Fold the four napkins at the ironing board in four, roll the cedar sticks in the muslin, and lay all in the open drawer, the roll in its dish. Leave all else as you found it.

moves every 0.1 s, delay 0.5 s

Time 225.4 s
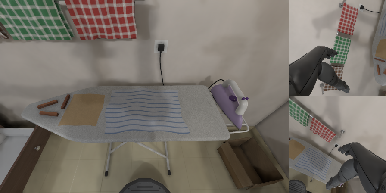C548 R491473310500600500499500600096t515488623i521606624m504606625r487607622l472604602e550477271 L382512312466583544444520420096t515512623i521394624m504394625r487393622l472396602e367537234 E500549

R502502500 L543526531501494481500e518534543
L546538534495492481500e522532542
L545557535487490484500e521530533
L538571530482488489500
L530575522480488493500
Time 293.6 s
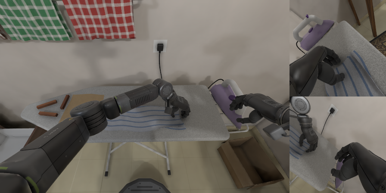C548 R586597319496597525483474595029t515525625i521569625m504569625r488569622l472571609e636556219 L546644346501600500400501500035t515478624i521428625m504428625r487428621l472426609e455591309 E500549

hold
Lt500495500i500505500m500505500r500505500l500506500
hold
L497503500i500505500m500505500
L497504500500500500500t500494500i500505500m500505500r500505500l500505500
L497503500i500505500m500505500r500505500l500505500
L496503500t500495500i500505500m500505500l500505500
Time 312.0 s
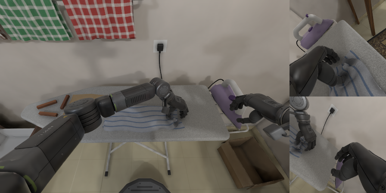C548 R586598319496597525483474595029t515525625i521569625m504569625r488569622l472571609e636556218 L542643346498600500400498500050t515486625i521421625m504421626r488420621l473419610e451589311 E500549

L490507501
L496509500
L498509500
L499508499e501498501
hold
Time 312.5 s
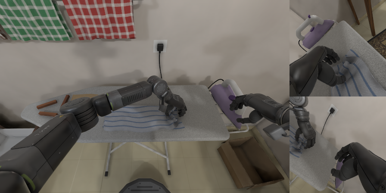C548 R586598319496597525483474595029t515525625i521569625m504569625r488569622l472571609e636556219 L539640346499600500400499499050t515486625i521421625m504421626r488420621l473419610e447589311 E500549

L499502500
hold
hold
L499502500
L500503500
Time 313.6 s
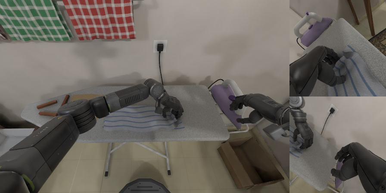C548 R586598319496597525483474595029t515525625i521569625m504569625r488569622l472571609e636556219 L537645347500600499400500499050t515486625i521421625m504421625r488420621l473419610e446591310 E500549

L498506500t500499499
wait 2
Lt500495500i500505500m500504500r500505500l500503500
L497506500
L496506500r500505500
L495506500t500495500i500505500m500504500r500505500l500503500
L494506500t500495500m500504500r500505500
L494506500i500505500m500504500r500505500l500503500
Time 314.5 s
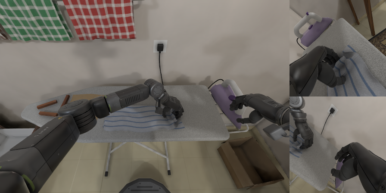C548 R586598319496597525483474595029t515525625i521569625m504569625r488569622l472571609e637556219 L537645347500600500400500499051t515487624i521421625m504421625r488420621l473419610e446591310 E500549

L493506500t500496500m500504500r500505500l500503500
L493506500t500496500i500505500m500504500r500505500l500503500
L493506500t500496501i500505500m500504501r500505500l500503500
L493506500t500496501i500506500m500504501r500505500l500503500
L494507500501500501500t500496500m500505500r500505500l500503500
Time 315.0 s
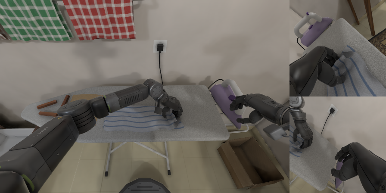C548 R586598319496597525483474595029t515525625i521569625m504569625r488569622l472571609e636556219 L536645347501600500400501499043t515483624i521424625m504427625r488428622l473423610e445591310 E500549

L495507500t500495500i500506500m500506500r500505500l500504500
L495507500t500495500i500506500m500506500r500505500l500505500
Lm500505500r500505500l500505500
L496506500t500495500i500502499m500506500r500505500l500506500
Lt500495500m500506500r500505500l500506500
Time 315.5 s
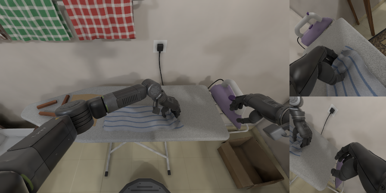C548 R586598319496597525483474595029t515525625i521569625m504569625r488569622l472571609e636556219 L534645347501600500400501499032t515477624i521428626m504432626r488435622l473427610e443591310 E500549

Lt500494500m500506500r500505500l500506500
L498507500t500494500m500506500r500505500l500506500
Lt500494500m500506500r500505500l500506500
L499506500t500498499m500506499r500505500l500506499
Lt500496499r500502500l500505500
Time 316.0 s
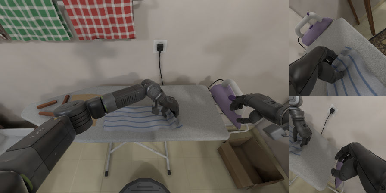C548 R586598319496597525483474595029t515525625i521569625m504569625r488569622l472571609e636556219 L534644347501600501400501499022t515472625i521430626m504440626r488443622l473434610e442591310 E500549

Lt501482494i500508498m501504497r500495500l500500499
Lt503467487i499516496m501507496
Lt505459478i499520493m501509494l500498500
Lt504466481
Li500513495m501510495r500501500l500501500
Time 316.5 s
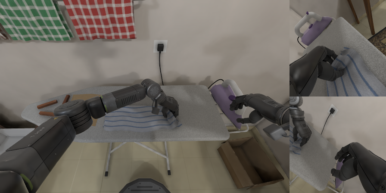C548 R586597319496597525483474595029t515525625i521569625m504569625r488569622l472571609e637556219 L533644347500600501400500499013t515468625i521431625m504449626r488450622l472444610e443591310 E500549

Lm502509496
L498502500
L498500499
L497496500499500500500t502472483i499515495m501510495r500501500l500501500
L497493500t502472483
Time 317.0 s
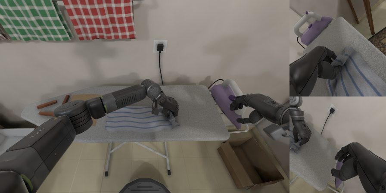C548 R586598319496597525483474595029t515525625i521569625m504569625r488569622l472571609e637556219 L533645347500600501400500499000t518454621i520440623m503452623r488446622l472444609e442591310 E500549

L497490500r500501500
L497489499t501472483i498517494r500501500l500501500
L497489499
L496491500
L497493500i500519493r500501500
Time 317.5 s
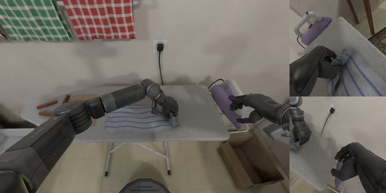C548 R586598319496597525483474595029t515525625i521569625m504569625r488569622l472571609e636556218 L533644346500600500400500499000t519453621i522439624m504454623r488447622l472445609e442591310 E500549

L498494500
hold
Ll500501500
hold
hold
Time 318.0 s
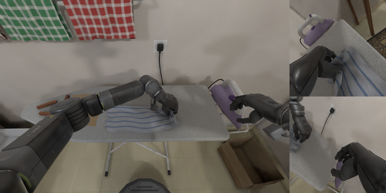C548 R586598319496597525483474595029t515525625i521569625m504569625r488569622l472571609e637556218 L531639346500600500400500499000t519450620i520436625m504457623r488448622l472446609e440589311 E500549

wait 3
L497498500500500498500
L495495500500500497500
L491492500500500496500
L489489499500500494500
L487488500500500493500
L485487500500500493500
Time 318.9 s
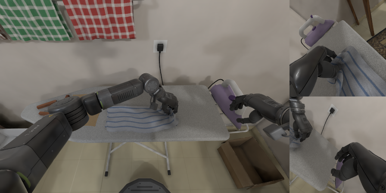C548 R586598319496597525483474595029t515525625i521569625m504569625r488569622l472571609e637556218 L531637346500600500400500499000t520450620i522436625m505459621r488449622l472447609e439588311 E500549

L484488500499500492500
L484489500500500492500
L483490500500500492500
L482491499500500492500
L481492499500500491500
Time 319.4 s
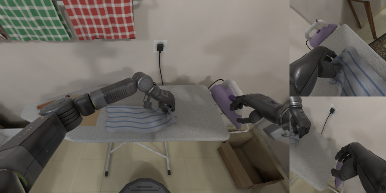C548 R586598319496597525483474595029t515525625i521569625m504569625r488569622l472571609e637556218 L528632347508600500400508499000t520450620i522436625m505459621r488449622l472447609e433589310 E500549

L481493500500500491500
L480493500500500491500
L480494500499500491500
L479495500499500491500e481504488
L479497500500501491500e483505488
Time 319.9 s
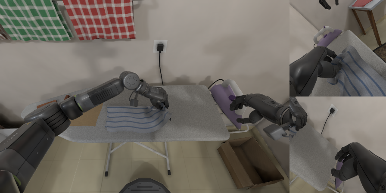C548 R586598319496597525483474595029t515525625i521569625m504569625r488569622l472571609e637556218 L520626346522598500402522499000t520449620i522436625m505459621r488449622l472447609e422592306 E500549

L479499500500500491500e485506487
L480503500500500491500
L480505500500500492500
L480508500500500492500
L481509500500500492500
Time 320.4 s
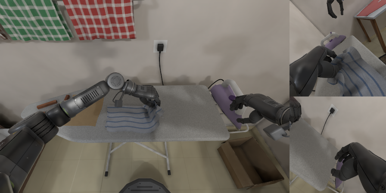C548 R586598319496597525483474595029t515525625i521569625m504569625r488569622l472571609e637556218 L511622346537593500407537499000t520449620i522436625m505459621r488449622l472447609e413595299 E500549

L481511500500500492500
L480513500500500492500
L481513500499500493500
L482512500499500494500
L483511500500501495500
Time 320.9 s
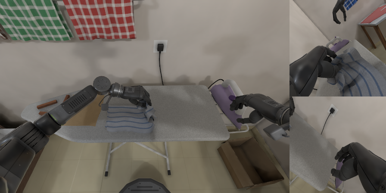C548 R586598319496597525483474595029t515525625i521569625m504569625r488569622l472571609e637556218 L502623346550586500414550500000t520449620i522436625m505459621r488449622l472447609e406600291 E500549

L483512500
L483513501500500497500
L483512501
L483513500500500498500
L484511500500500498500e495499496
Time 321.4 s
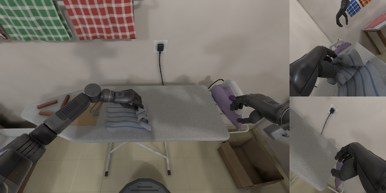C548 R586598319496597525483474595029t515525625i521569625m504569625r488569622l472571609e637556218 L493628346561579500421561499000t520449620i522436625m505459621r488449622l472447609e404605284 E500549

L486512500500500498500
L489510500500500498500
L493507500
L496504500
hold
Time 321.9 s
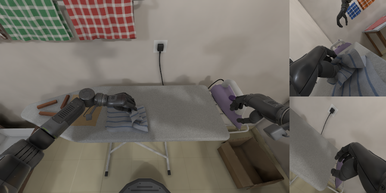C548 R586598319496597525483474595029t515525625i521569625m504569625r488569622l472571609e637556218 L485633346565576500424565500000t520449620i522436625m505459621r488449622l472447609e404608281 E500549

hold
hold
L503498501500500501500
L508495501500500503500
L514490500500500506500
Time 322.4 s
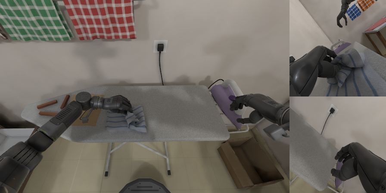C548 R586598319496597525483474595029t515525625i521569625m504569625r488569622l472571609e637556218 L481637346567574500426567500000t520449620i522436625m505459621r488449622l472447609e403608279 E500549

L517487500500500508500
L519484500500500510500
L519482501500500511500
L516480501500499511500
L513479500500499511500e495478518
L508478500500500511500e495476518
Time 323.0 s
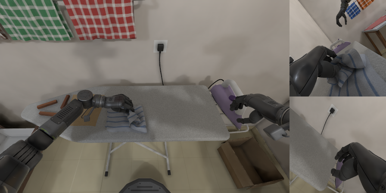C548 R586598319496597525483474595029t515525625i521569625m504569625r488569622l472571609e637556218 L484635346564577500423564500000t520449620i522436625m505459621r488449622l472447609e403607281 E500549

L504477500500500511500e496475518
L501476500500500511500
L500474500500500511500
L499474500500500512500
L499474500500500512500
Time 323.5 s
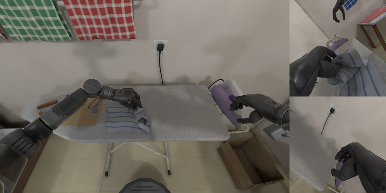C548 R586598319496597525483474595029t515525625i521569625m504569625r488569622l472571609e637556218 L492625346548588500412548499000t520449620i522436625m505459621r488449622l472447609e402599288 E500549

L498475500500500510500
L497476500500500509500
L493478500500501507500
L490479499500501504500
L485480499500500503500
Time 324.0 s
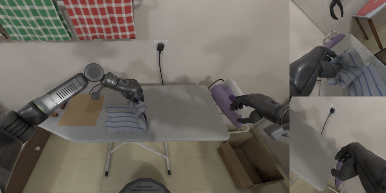C548 R586597319496597525483474595029t515525625i521569625m504569625r488569622l472571609e637556218 L493613347529596500404529499000t520449620i522436625m505459621r488449622l472447609e401587297 E500549

L483480499499500503500
L481481499499500503500
L480481499500500503500
L480482499500500503500e489483497
L481482499500500502500
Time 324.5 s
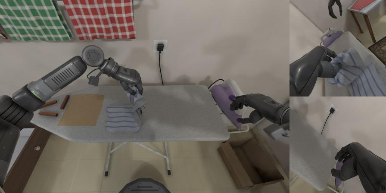C548 R586598319496597525483474595029t515525625i521569625m504569625r488569622l472571609e637556218 L490601346515599500401515500000t520448620i522435625m505459621r488449622l472447609e401578302 E500549

L481482499
L482482499
L482482499
L482482499
L482482499
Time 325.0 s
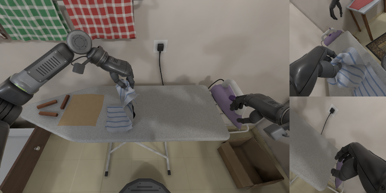C548 R586597319496597525483474595029t515525625i521569625m504569625r488569622l472571609e637556218 L481590346510599500401510499000t520448620i522435625m505459621r488449622l472447609e397571301 E500549

L482482499
L483484499
L484486499
L487489499
L491492500
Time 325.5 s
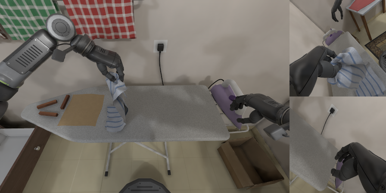C548 R586597319496597525483474595029t515525625i521569625m504569625r488569622l472571609e637556218 L472581345509600500400509499000t520448620i522435625m505459621r488449622l472447609e393566299 E500549

L495497500500500501500
hold
hold
hold
hold
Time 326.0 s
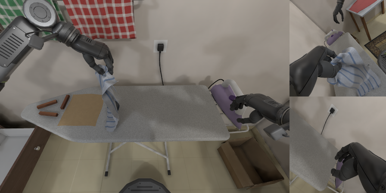C548 R586597319496597525483474595029t515525625i521569625m504569625r488569622l472571609e637556218 L464573345510600500400510499000t520448620i522435625m505459621r488449622l472447609e390562297 E500549

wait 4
R502501499500499500500 L500499497
R506501498500497500500 L501498494
R512501497500495500500 L503496491
R516502497500494500500 L505495488
R518502496500493500500 L507494486
R520501496501492500500 L508494485
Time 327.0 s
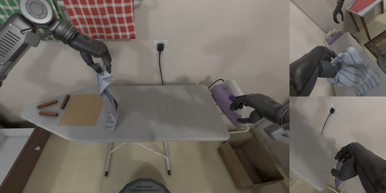C548 R586597319496597525483474595029t515525625i521569625m504569625r488569622l472571609e637556218 L463572345509600500400509499000t520448620i522435625m505459621r488449622l472447609e390562297 E500549

R520501496501492500500 L509496485
R519501496500492500500 L510497486
R518501495500492500500 L512498485500500499500
R518500495500493500500 L514498485e499495500
R518501495500494500500 L515499484
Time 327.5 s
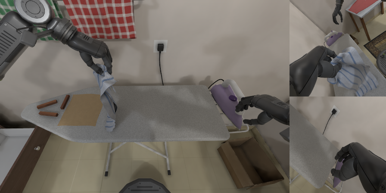C548 R592598317493597525475475593029t515525625i521569625m504569625r488569622l472571609e635554213 L465569340509600500400509499000t520448620i522435625m505459621r488449622l472447609e389561296 E500549

R517501494500494500500 L515499485
R516501494500494500500 L517500486
R516501494500494500500 L518500487
R515501495500494500500 L518501490
R515501495500495500500e499508500 L518501493
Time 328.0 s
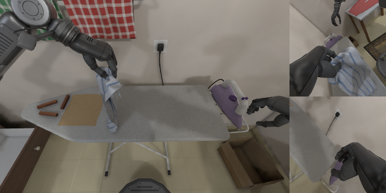C548 R602598315490596524463474589029t515525625i521569625m504569625r488569622l472571609e633554207 L472567333509600500400509499000t520448620i522435625m505459621r488449622l472447609e389560296 E500549

R514501495500495499500e499508500 L518501496
R513502495500495499500 L518501497
R512501496500495500500 L518501498
R512502496499495500500 L519503498
R512501496499495500500 L519502499
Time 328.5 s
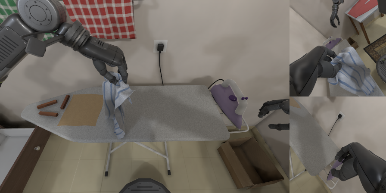C548 R611598312487596523454473585029t515525625i521569625m504569625r488569622l472571609e632557205 L481566326509600500400509499000t520448620i522435625m505459621r488449622l472447609e391559299 E500549

R511500496500496500500 L519502500
R510500495500496500500 L520502500
R510500495500495500500 L520502499
R509501496500495499500 L519502499
R507501497500496500500 L517503500
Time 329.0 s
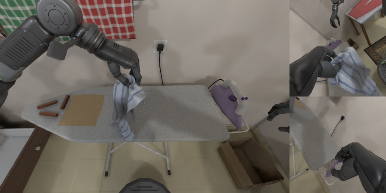C548 R618598310485596522446473580029t515525625i521569625m504569625r488569622l472571609e632560205 L491567324509600500400509499000t520448620i522435625m505459621r488449622l472447609e398558304 E500549

R505501498500497500500 L514503500
R503501498 L510502500
R502501499
hold
hold
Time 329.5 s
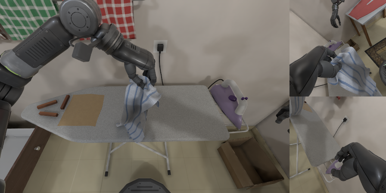C548 R624598307483596521440473575029t515525625i521569625m504569625r488569622l472571609e632561206 L501567324509600500400509499000t520448620i522435625m505459621r488449622l472447609e405558309 E500549

L499501500
hold
hold
hold
R498501501
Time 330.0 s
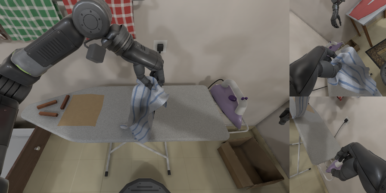C548 R626598306483596520438473574029t515525625i521569625m504569625r488569622l472571609e632561207 L506568324509600500400509499000t520448620i522435625m505459621r488449622l472447609e409557311 E500549

hold
hold
hold
hold
L498498500500500501500
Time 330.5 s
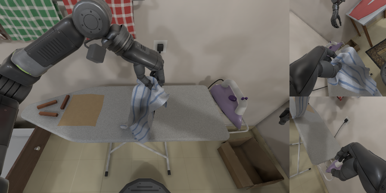C548 R626598306483596520438473574029t515525625i521569625m504569625r488569622l472571609e632561207 L506568324509600500400509499000t520448620i522435625m505459621r488449622l472447609e409557311 E500549

L497495501
L497490501500500502500
L496487501500500502500
L495484501500500503500
L495483502500500503500
L495482501500501503500e506480502
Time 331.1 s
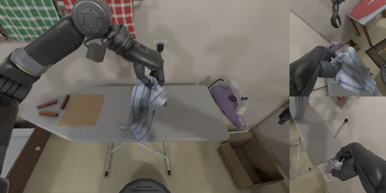C548 R626598307483596520438473574029t515525625i521569625m504569625r488569622l472571609e632561207 L506567324508600500400508499000t520448620i522435625m505459621r488449622l472447609e409557311 E500549

L495482502500501503500e504479501
L495483501500500503500e505481501
L496485501
L496489501500500502500
L497492501
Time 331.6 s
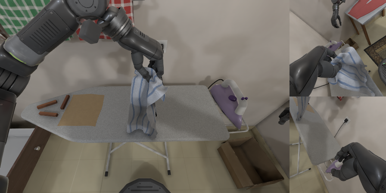C548 R626598307483596520438473574029t515525625i521569625m504569625r488569622l472571609e632561207 L504559324504600500400504499000t520448620i522435625m505459621r488449622l472447609e411551312 E500549

hold
L498499500
hold
hold
hold
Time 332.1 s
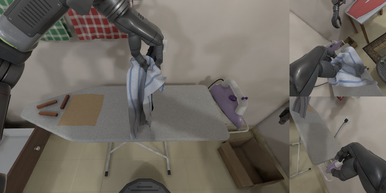C548 R626598307483596520438473574029t515525625i521569625m504569625r488569622l472571609e632561207 L502551325500600500400500500000t520448620i522435625m505459621r488449622l472447609e413544313 E500549

hold
hold
hold
hold
hold
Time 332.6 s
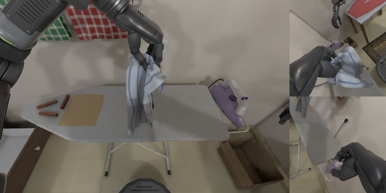C548 R626598307483596520438473574029t515525625i521569625m504569625r488569622l472571609e632561207 L502550325500600500400500500000t520448620i522435625m505459621r488449622l472447609e413543313 E500549

hold
hold
hold
hold
hold
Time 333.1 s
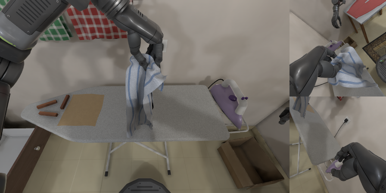C548 R626598307483596520438473574029t515525625i521569625m504569625r488569622l472571609e632561207 L502550325500600500400500500000t520448620i522435625m505459621r488449622l472447609e413543313 E500549

hold
hold
hold
hold
hold
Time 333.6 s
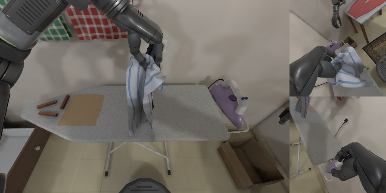C548 R626598307483596520438473574029t515525625i521569625m504569625r488569622l472571609e632561207 L502550325500600500400500500000t520448620i522435625m505459621r488449622l472447609e413543313 E500549

hold
hold
hold
hold
hold
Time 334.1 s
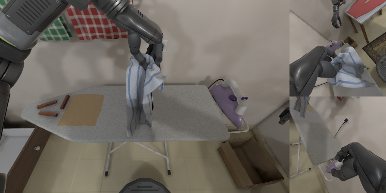C548 R626598307483596520438473574029t515525625i521569625m504569625r488569622l472571609e632561207 L502550325500600500400500500000t520448620i522435625m505459621r488449622l472447609e413543313 E500549

hold
hold
hold
hold
hold
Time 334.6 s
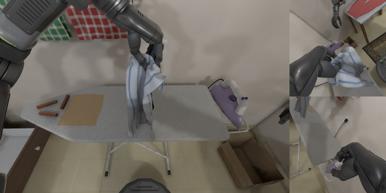C548 R626598307483596520438473574029t515525625i521569625m504569625r488569622l472571609e632561207 L502550325500600500400500500000t520448620i522435625m505459621r488449622l472447609e413543313 E500549

hold
hold
hold
hold
hold
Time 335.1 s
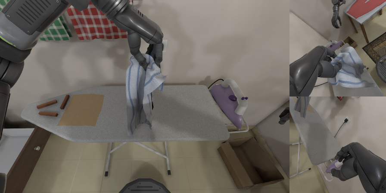C548 R626598307483596520438473574029t515525625i521569625m504569625r488569622l472571609e632561207 L502550325500600500400500500000t520448620i522435625m505459621r488449622l472447609e413543313 E500549

hold
hold
hold
hold
B499497500
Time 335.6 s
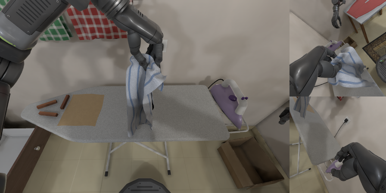C548 R626598307483596520438473574029t515525625i521569625m504569625r488569622l472571609e632561207 L502550325500600500400500500000t520448620i522435625m505459621r488449622l472447609e413543313 E500549

B498489500
L500501500 B497478500
B495468500
B493459500
B492453500
B491447500
B491445499
B491443499
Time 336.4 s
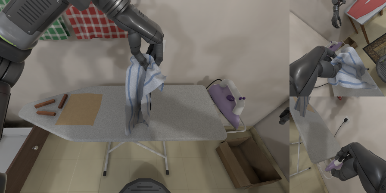C549 R627597307483596520438474574029t515525625i521569625m504569625r488569622l472571609e633561207 L502550325500600500400500500000t520448620i522435625m505459621r488449622l472447609e414543313 E500549

B491444500
B491448500
B492454500
B493460500
Lt500476484 B495468500
